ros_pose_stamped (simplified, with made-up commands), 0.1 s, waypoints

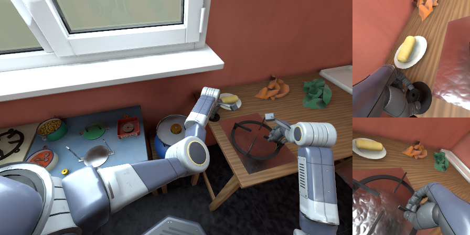R 529 -302 112, 6 10 -99, 92 -40 2, 0, tips 18 40 124, 21 54 122, 8 55 119, -12 60 122, -23 45 102. L 689 -67 40, 0 0 -100, -95 30 0, 15, tips 15 -24 124, 16 -64 125, 6 -44 73, -10 -40 65, -22 -39 59. Base. Head 13 49. Camera 111 15 637, 64 15 -75, 22 -98 0
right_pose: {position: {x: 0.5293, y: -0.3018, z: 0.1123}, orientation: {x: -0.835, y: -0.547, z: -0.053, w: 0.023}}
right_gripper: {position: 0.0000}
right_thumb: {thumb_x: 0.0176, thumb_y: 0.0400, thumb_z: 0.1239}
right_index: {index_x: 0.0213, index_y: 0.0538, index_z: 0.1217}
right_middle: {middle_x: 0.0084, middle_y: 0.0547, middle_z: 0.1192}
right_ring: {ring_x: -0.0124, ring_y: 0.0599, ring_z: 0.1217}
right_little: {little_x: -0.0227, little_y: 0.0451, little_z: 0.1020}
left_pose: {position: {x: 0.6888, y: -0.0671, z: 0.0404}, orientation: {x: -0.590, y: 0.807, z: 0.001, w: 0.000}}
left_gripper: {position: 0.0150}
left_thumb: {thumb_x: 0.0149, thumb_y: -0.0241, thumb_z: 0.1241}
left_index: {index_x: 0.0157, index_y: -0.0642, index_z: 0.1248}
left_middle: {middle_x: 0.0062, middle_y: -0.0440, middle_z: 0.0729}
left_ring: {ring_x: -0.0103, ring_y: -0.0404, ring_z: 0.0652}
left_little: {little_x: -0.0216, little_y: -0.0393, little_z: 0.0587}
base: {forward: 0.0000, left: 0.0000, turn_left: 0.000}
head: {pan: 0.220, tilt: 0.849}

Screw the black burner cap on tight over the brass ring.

right_pose: {position: {x: 0.5293, y: -0.3018, z: 0.1138}, orientation: {x: -0.835, y: -0.547, z: -0.055, w: 0.024}}
right_thumb: {thumb_x: 0.0223, thumb_y: 0.0725, thumb_z: 0.1068}
right_index: {index_x: 0.0199, index_y: 0.0378, index_z: 0.1132}
right_middle: {middle_x: 0.0047, middle_y: 0.0421, middle_z: 0.1114}
right_little: {little_x: -0.0232, little_y: 0.0466, little_z: 0.1030}
left_pose: {position: {x: 0.6863, y: -0.0611, z: 0.0659}, orientation: {x: -0.591, y: 0.807, z: 0.002, w: -0.001}}
left_gripper: {position: 0.0006}
left_thumb: {thumb_x: 0.0161, thumb_y: -0.0424, thumb_z: 0.1200}
left_index: {index_x: 0.0180, index_y: -0.0469, index_z: 0.1197}
left_middle: {middle_x: 0.0062, middle_y: -0.0440, middle_z: 0.0687}
left_ring: {ring_x: -0.0103, ring_y: -0.0403, ring_z: 0.0611}
left_little: {little_x: -0.0203, little_y: -0.0402, little_z: 0.0550}
base: {forward: -0.0002, left: 0.0002, turn_left: 0.000}
head: {pan: 0.217, tilt: 0.848}
